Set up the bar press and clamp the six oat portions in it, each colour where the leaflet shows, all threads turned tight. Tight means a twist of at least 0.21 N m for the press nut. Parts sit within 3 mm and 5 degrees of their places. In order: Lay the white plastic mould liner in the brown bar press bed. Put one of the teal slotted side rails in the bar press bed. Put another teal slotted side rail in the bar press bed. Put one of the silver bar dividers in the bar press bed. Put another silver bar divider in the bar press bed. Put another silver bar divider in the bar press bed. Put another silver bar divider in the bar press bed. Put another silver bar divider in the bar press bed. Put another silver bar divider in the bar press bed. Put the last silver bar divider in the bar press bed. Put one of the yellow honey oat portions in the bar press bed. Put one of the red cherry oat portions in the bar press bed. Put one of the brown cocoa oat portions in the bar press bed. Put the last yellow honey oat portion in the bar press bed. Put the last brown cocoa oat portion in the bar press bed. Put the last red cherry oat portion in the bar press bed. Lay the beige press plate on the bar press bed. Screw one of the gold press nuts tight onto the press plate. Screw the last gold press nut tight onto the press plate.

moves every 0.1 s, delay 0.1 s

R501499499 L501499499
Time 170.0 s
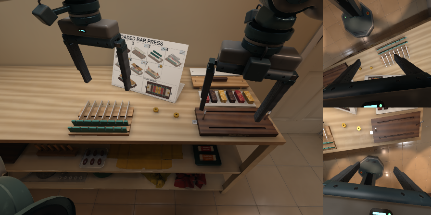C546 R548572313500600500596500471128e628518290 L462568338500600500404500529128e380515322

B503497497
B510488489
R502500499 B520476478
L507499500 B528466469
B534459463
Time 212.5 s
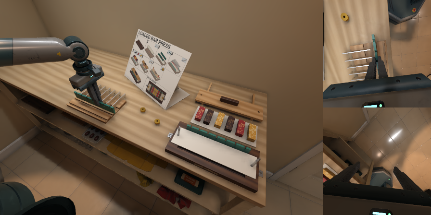C546 R647611281500600500522500402128e668550199 L436621370499600501454500411007e369537320

L577495455
L578496455500500500500
L578496454e555483539
L578496455e564484540
L578497455500500500500e570482539
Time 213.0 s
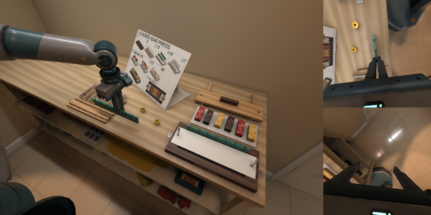C546 R647611281500600500522500402128e668550199 L467620353497600501454500411007e388530335

L578497455e577483537
L578496454
L578496454
L578496455e592489523
L578497455500500500500
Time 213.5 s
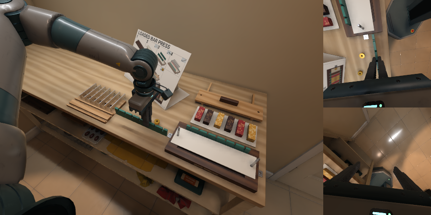C546 R647611281500600500522500402128e667550198 L494619337497600502454500411007e421524348

L578496455
L578496455
L577496455e595496497
L577496455500501500500
L575496456
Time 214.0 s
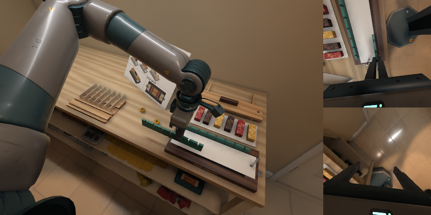C546 R647612281500600500522500402128e667550198 L525618320496600502455500411007e459521350

L567497460
L556499466
L543506473
L533513480
L521519487e529513492
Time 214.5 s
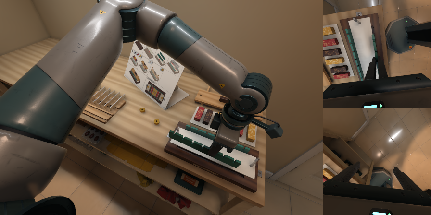C546 R647612281500600500522500402128e667550199 L549619306495600502454499411007e484523344

L512520493
L505515496
hold
L499502499
hold
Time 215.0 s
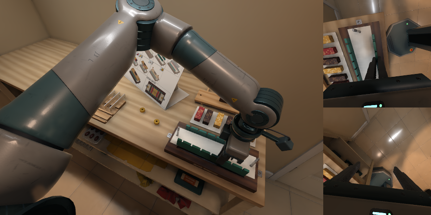C546 R647612281500600500522500402128e667550199 L554625303496600502454500411007e489526343

hold
hold
hold
L498499500
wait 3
L499502500
L500504500
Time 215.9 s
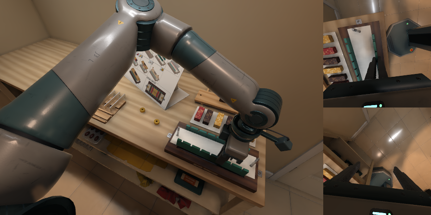C546 R647612281500600500522500402128e667550199 L554625304496600502454500411007e489527343

L500507500500499499500
L500507500
L499506500
L500503501500500500500
L500502501
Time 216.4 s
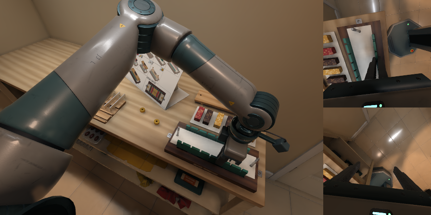C546 R647612281500600500522500402128e667550199 L554628304496600502454500411007e489528343

L501502499
L501502498
L502502497
L501502498500500499500
L499503498499500498500
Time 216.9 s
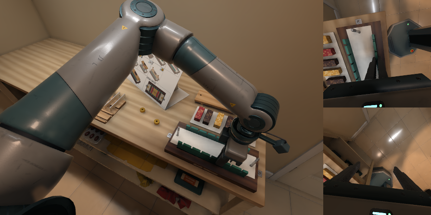C546 R647612281500600500522500402128e667550199 L555629304496600502454500411007e490529343

L498504499499500497500
L497505499498500496500
hold
hold
hold
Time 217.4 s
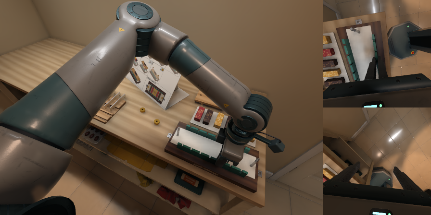C546 R647612281500600500522500402128e667550199 L555630304500600500454500411007e487531345

hold
hold
L498502499500500500517
hold
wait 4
L499497499
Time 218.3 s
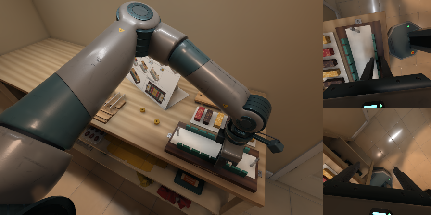C546 R647612281500600500522500402128e667550199 L554631304500600500454500411024e487531345

L499483499
L496468502500499500500
L482456511500493500500
L466453523500487500500
L448465536500480500500e435473512
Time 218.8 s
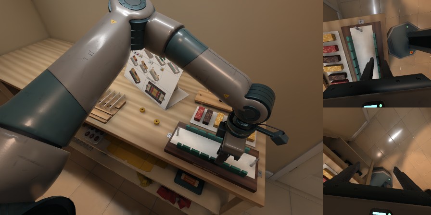C546 R647612281499600500522500402128e667550199 L550620307500600500460500408024e480524346

L435479544500475500500e423481513
L428491549500472500500e416491512
L426497550500471500500e414496508
L425498551500471500500e413500503
L425499551500471501497e414501498
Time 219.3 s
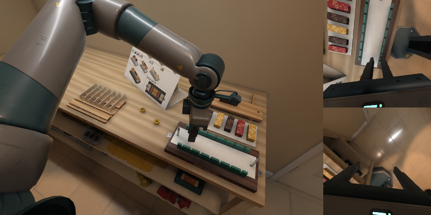C546 R647612281500600500522500402128e667550198 L524614326501600500495500400024e447519350

L425499550500471501500e416504493
L425499551501471501500e419506488
L424499551501470501500e421508484
L424499551501470501500e425509480
L424500551500470501500e429509477
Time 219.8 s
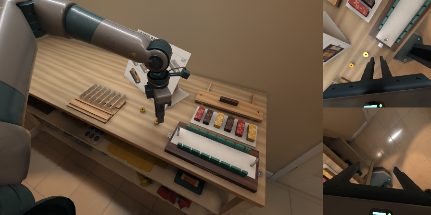C546 R647612281500600500522500402128e667550198 L492614349500600500539500408021e413521345

L425500551500471501500
L425499551501471501500
L425499551501471501500
L425499551501471501500e455512476
L427500549501472501500e462511478
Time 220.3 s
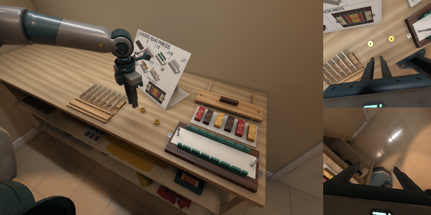C546 R647611281500600500522500402128e668550198 L463614369500600500572500431021e390526335

L434503545501474501500e472510483
L443509538501478501500e480511488
L456521530501483500500e488513494
L468531522501488500500e494515499
L480533513501492501500e499515503
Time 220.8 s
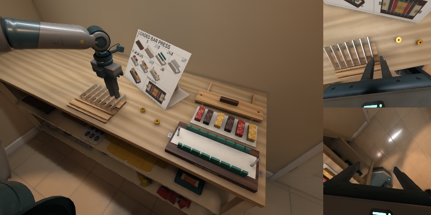C546 R647611281500600500522500402128e668550198 L445620382500600500587500451021e381531330

L489528507
L495518502
hold
hold
hold
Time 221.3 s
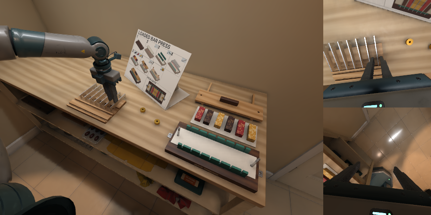C546 R647611281500600500522500402128e668550198 L442627384499600501589501454021e381534330

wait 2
L500509500500500499500
L501519500
L500523499
L500520499
L499513500500500500500
